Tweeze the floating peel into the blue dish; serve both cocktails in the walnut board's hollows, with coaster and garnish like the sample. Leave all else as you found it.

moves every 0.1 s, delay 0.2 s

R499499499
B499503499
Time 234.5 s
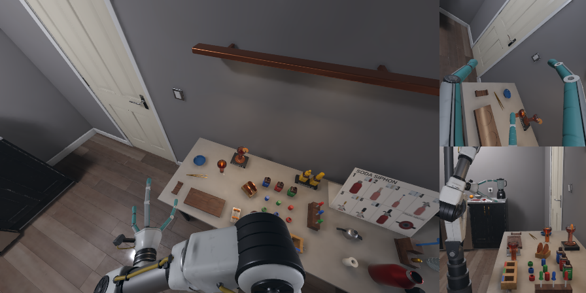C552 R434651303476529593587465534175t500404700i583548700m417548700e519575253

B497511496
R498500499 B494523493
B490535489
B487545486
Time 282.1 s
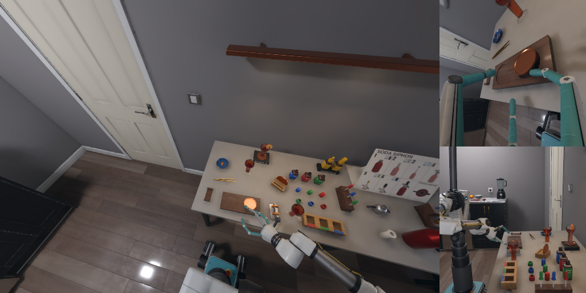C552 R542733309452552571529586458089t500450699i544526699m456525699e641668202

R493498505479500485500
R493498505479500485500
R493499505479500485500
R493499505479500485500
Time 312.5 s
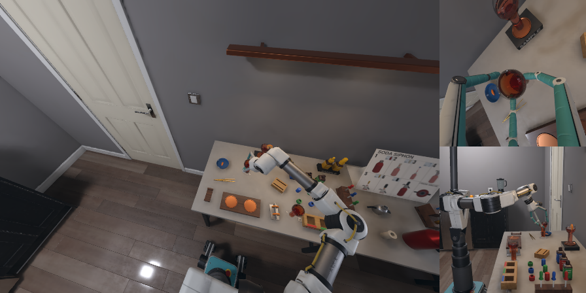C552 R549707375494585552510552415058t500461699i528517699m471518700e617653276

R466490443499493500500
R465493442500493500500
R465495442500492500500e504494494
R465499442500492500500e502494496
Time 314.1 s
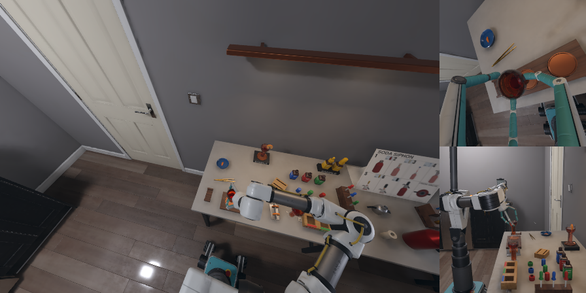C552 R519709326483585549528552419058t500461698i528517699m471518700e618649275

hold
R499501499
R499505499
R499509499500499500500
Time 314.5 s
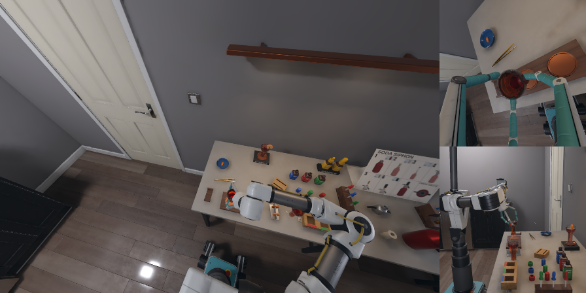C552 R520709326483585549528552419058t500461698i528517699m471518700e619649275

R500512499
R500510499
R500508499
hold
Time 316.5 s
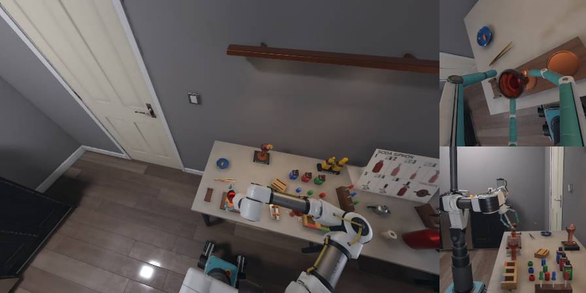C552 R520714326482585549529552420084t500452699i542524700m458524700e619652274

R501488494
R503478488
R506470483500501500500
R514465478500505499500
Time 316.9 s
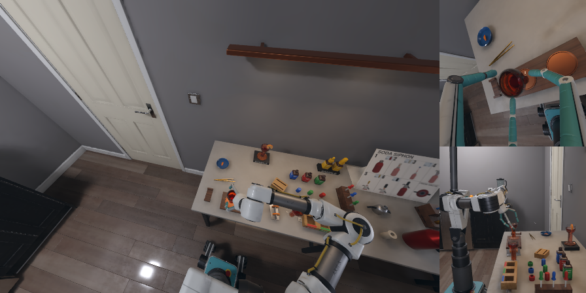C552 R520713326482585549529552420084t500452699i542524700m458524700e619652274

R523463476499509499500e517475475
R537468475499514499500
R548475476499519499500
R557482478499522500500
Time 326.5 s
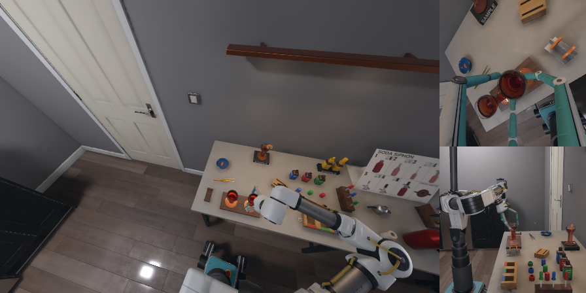C552 R549709320497589545506545411058t500463698i529518699m470518699e632649253

R498510499
R498507499
R498503499
R498502499t500514498i482489495m518489495
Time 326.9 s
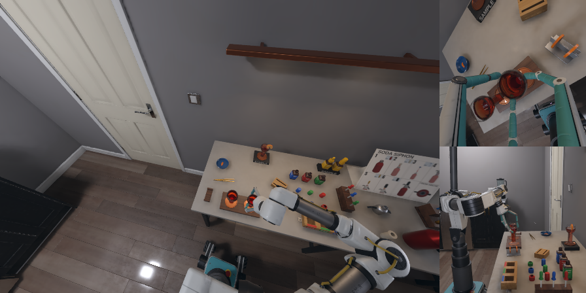C552 R549713320496589545507545411058t500463698i529518699m470518699e632651253

Rt500505499i494496499m506496499
Rt500499500i500501500m500501500
Rt500499500i501501500m499501500
Rt500499500i501501500m498501500
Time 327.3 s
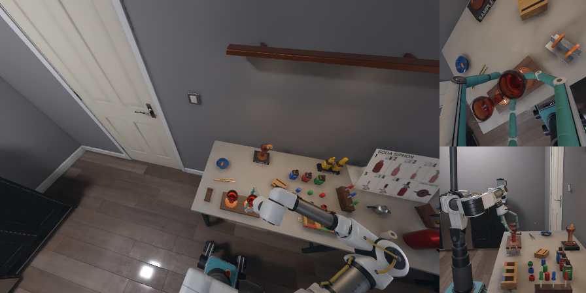C552 R549713320497589545507545411060t500461699i530517699m470517699e632652254

Rt500499500i502501500m498501500
Rt500495500i506504500m494504500
Rt500489500i510506500m490506500
Rt500491501i509505500
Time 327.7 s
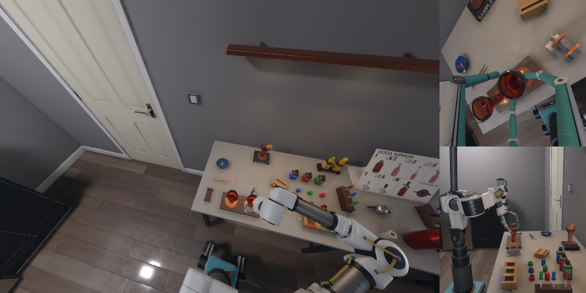C552 R548714320497589545507545411064t500459699i532519699m468519699e632652254

Rt500497501
hold
hold
R499493497
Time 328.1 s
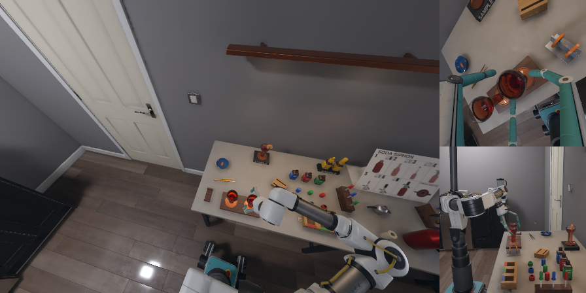C552 R549714320496589545507545411085t500450700i541524699m458524699e632652254

R499486494
R501475488500500501500
R504467483t500503500i498498500m502498500e508485479
R515465479499501502500t500508500i493495500m507496500e512486465
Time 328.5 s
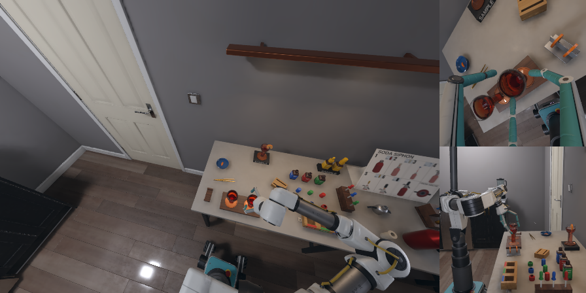C552 R549712319496589545507545411084t500451700i541524699m458524699e633651253

R527470478497502503500t500512500i490494500m510494500
R544483479494503507500t500512500i490494500m510494500
R559498482491504511500t500512500i490494500m510494500
R568512486489503515500t500513500i490494500m510494500
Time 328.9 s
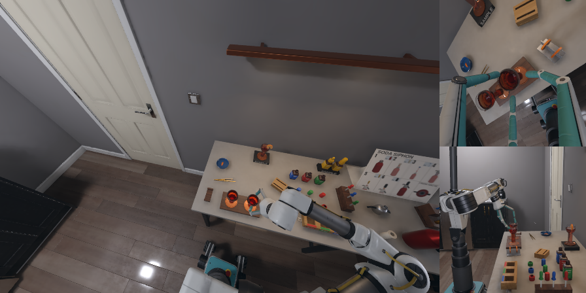C552 R554702313495590544505544410066t500461700i534519699m466520699e636647245

R572521488486503519500t500513500i489494500m510494500
R572529492484502523500t500512500i489494500m510494500
R569534494482501526500t500506500i496498500m504498500
R560539497482500527500t500503500i496498500m504498500
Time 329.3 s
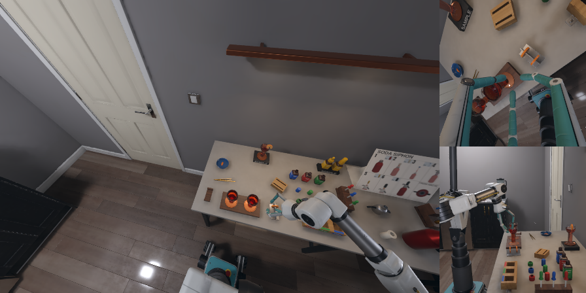C552 R574706308480593532495532405036t500478700i521512699m478513699e642654219

R549540498482499527500t500503499i497498499m503498499
R533535499485499523500t500508497i491495497m509495497
R519527500489499517500t500501500i499500500m501500500e500510510
R508516500494500510500t500497501i501501501m500500501
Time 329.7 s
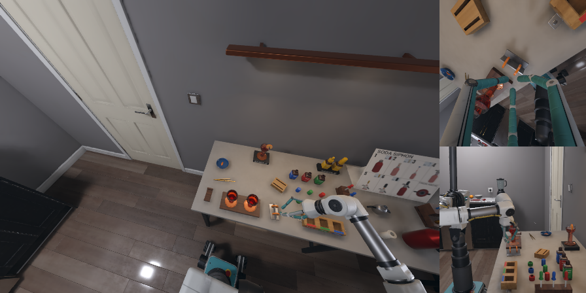C552 R591718305453587513489509401023t500484699i515509699m484509699e641661208

hold
hold
hold
hold
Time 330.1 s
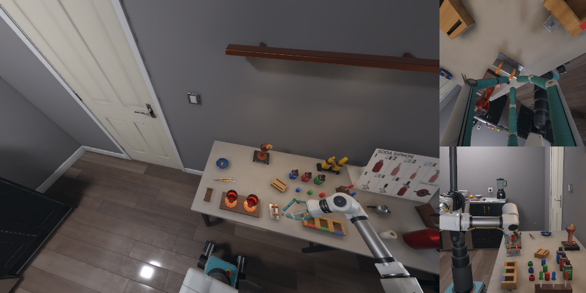C552 R594723305442581507489500401022t500483699i515509699m485509699e641663211

hold
hold
hold
hold
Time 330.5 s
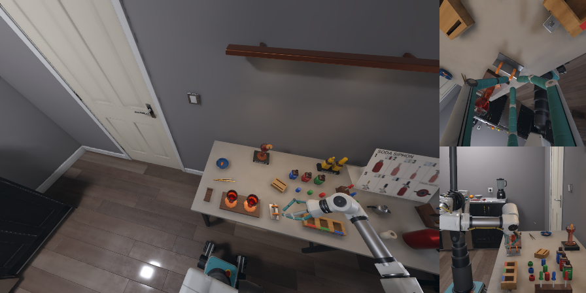C552 R594723305442581507489500401022t500483700i515509699m485509699e641663211

hold
hold
hold
hold
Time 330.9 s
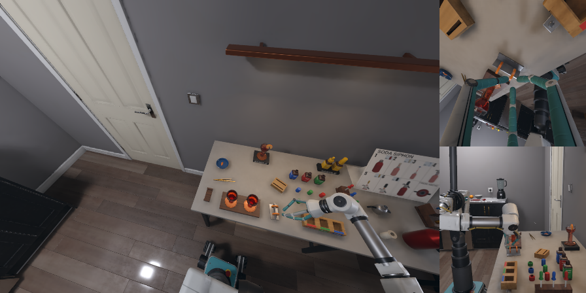C552 R594723305442581507489500401022t500483700i515509699m485509699e641663211

hold
hold
hold
R496503500
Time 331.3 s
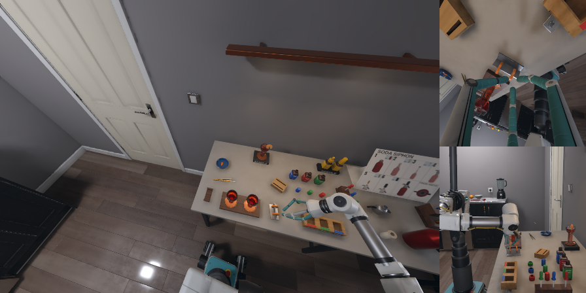C552 R594723305442581507489500401022t500483700i515509699m485509699e641663211

R493507500
R487514500500499499500
R484518501
R483519501
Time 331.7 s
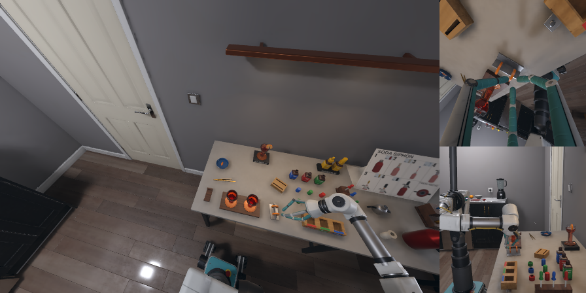C552 R593724305442581507489500401022t500483700i515509699m485509699e641663211

R484517500
R488512500
R492507500
R495503500
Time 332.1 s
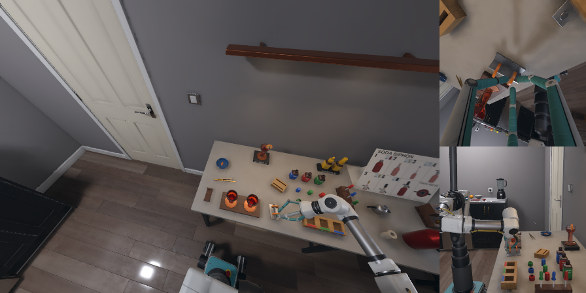C552 R589730305443582506490500401022t500483700i515509699m485509699e641665212

hold
hold
R499499499t500503500i498499500m502499500
Rt500505500i496498500m504498500
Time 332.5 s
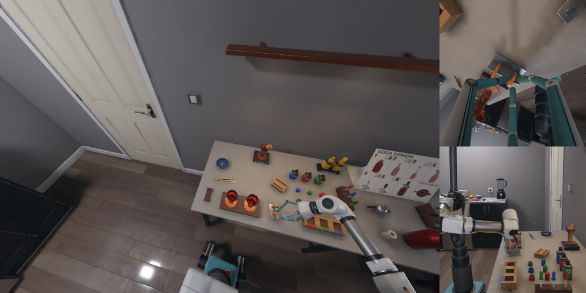C552 R587732305443582506490500401022t500483700i515509699m485509699e641665213

Rt500505500m504498500
Rt500505500i496497500m504498500
Rt500505500i496497500m504498500
Rt500505500m504497500
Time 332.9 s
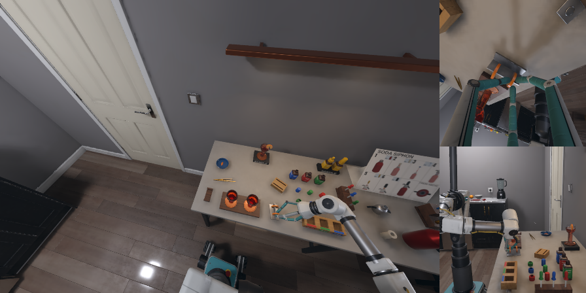C552 R587732305443582506490500401014t500487700i512507699m488507699e641665213

Rt500500499i500499500m504497500
Ri501500500m505497500
Rt500502499i499499499m501499499
Rt500508498i493496497m504497497
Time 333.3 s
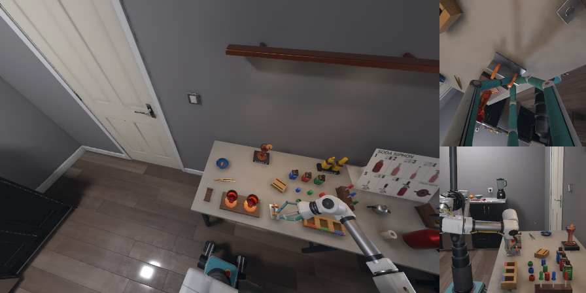C552 R587732305443582506490500401009t500489700i510506700m492505700e641665213

Rt500510498i490495497m506495497
Ri492495497m506494497
Rt500507498i495494498
Ri497494498
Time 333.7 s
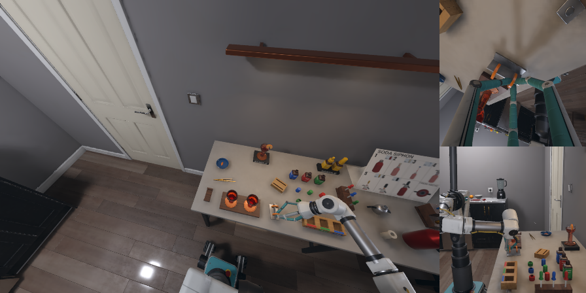C552 R587732305443582506490500401006t500491699i507506699m493505699e641665213

hold
hold
R498493500
R498485500499500499500i494495498m506495498
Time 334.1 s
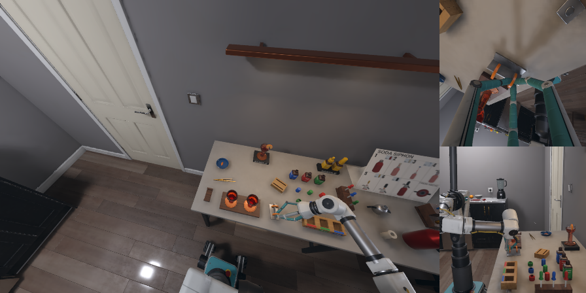C552 R587732305443582506490500401004t500491700i506505699m494505699e641665213

R495471501499501498500
R492458502499501497500
R483446505500502496500
R474440509499502494500
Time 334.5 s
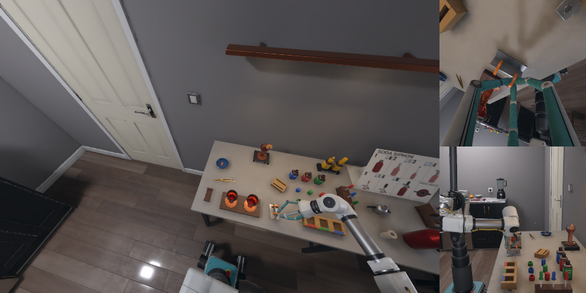C552 R586727305444583506489500401004t500491700i506505699m494505699e641665213

R464439512499503493500e498481530
R456441516498503492500
R450446519499503492500
R445452520499503492500
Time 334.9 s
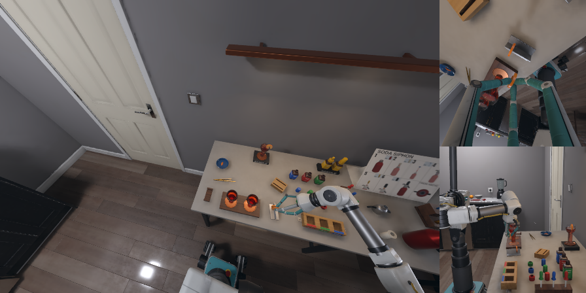C552 R579710309449586507487500401004t500491700i506505699m494505699e641661218

R445465521499504493500
R448478519499504493500
R459493515499503494500e488486537
R472502510500502496500e491491524
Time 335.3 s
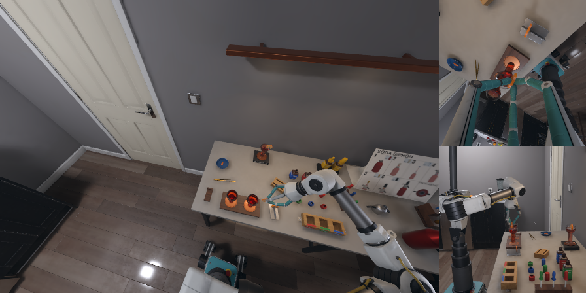C552 R564696316457590507483500401004t500491700i506505699m494505699e639654235

R484505505e495497512
hold
hold
hold
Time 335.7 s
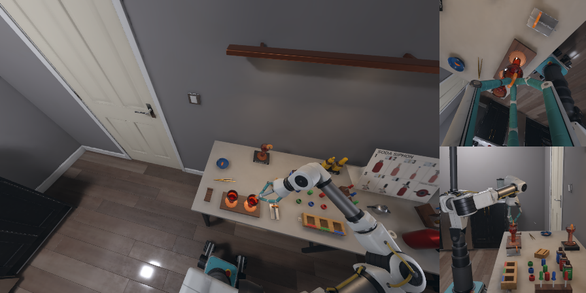C552 R555696319462592507481500402004t500491700i506505699m494505699e636650245

hold
hold
hold
R499501499501501499500
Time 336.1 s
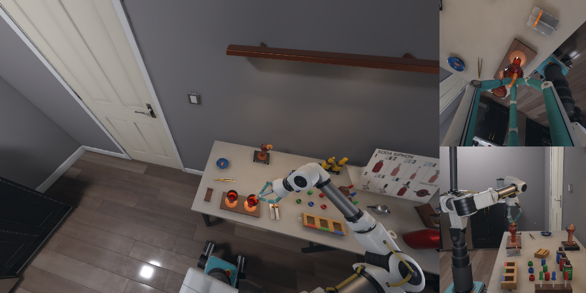C552 R555696319462592507481500402004t500491700i506505699m494505699e636650246

R499504498
R500508496502502499500
R500512495
R501514496502501500500
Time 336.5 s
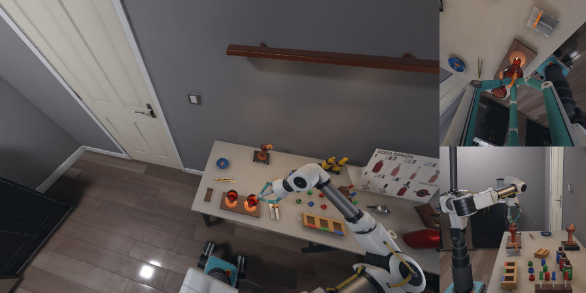C552 R555697319462592508480501402004t500491700i506505699m494505699e636650245

R502515497
R502513499
R501511499
R500508499
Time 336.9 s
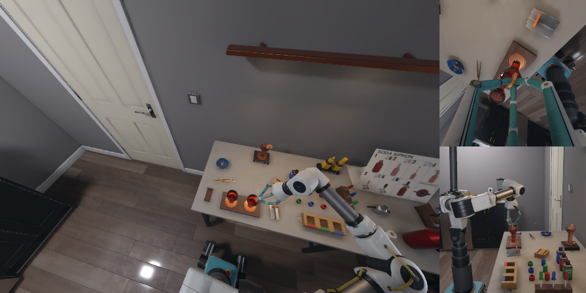C552 R556702318462592511479503402004t500491700i506505699m494505699e637652243

R500505499
hold
R499501499t500505498i496496498m505496498
Rt500502499i499499499m502499499
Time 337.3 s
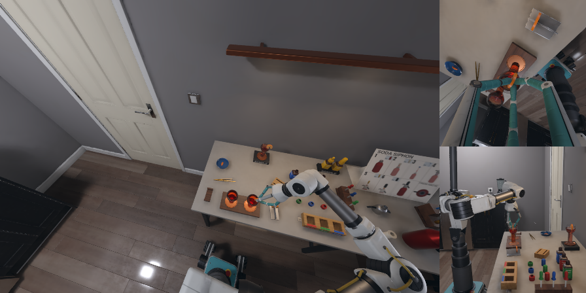C552 R556705318462592511479503402004t500491700i506505699m494505699e637654242

Rt500499500i501500500m499500500
Rt500499500i501501500m498501500
Rt500498500i502501500m498501500
Rt500498500i503501500m497501500
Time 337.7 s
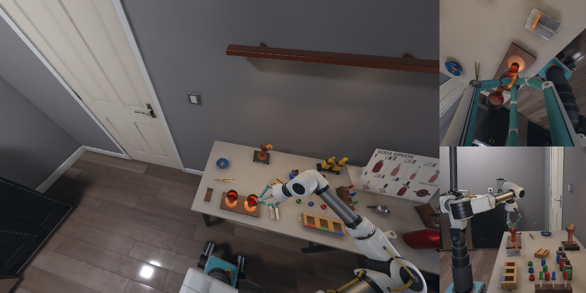C552 R557705318462592511479503402006t500490700i506506699m494506699e637654241

Rt500495500i506502500m494502500
Rt500494500i506502500m493502500
Rt500496500i505502500
hold
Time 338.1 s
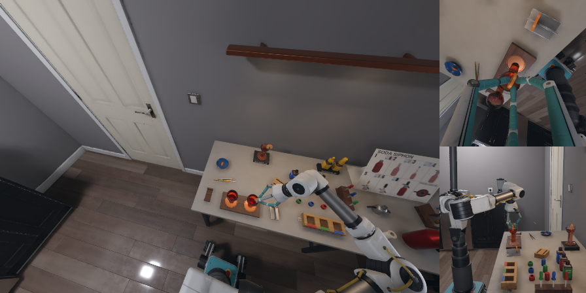C552 R557705318462592511479503402012t500487700i510507699m490507699e637654241

hold
hold
R499497499
R500494498
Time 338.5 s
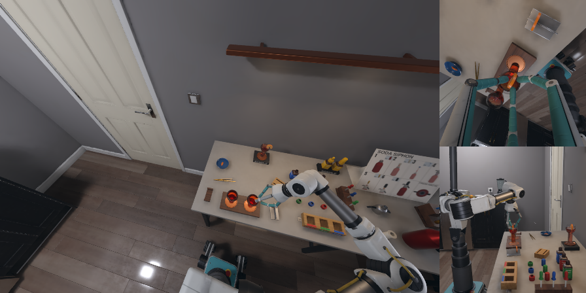C552 R557705318462592511479503402022t500483700i514509699m485509699e637654241

R502488497
R505482496
R511477495501500499500
R519476494502500498500
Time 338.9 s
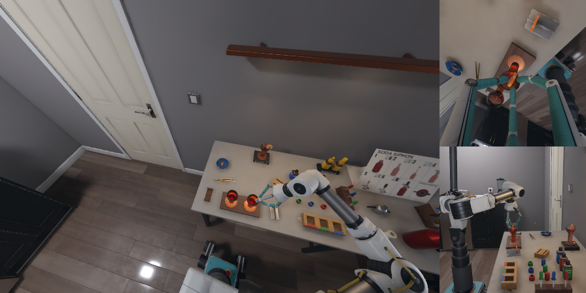C552 R557704317462592511479503402022t500483700i514509699m485509699e637654241

R532484494504499497500
R544495494505499497500
R553511496504498499500
R558524497503497501500
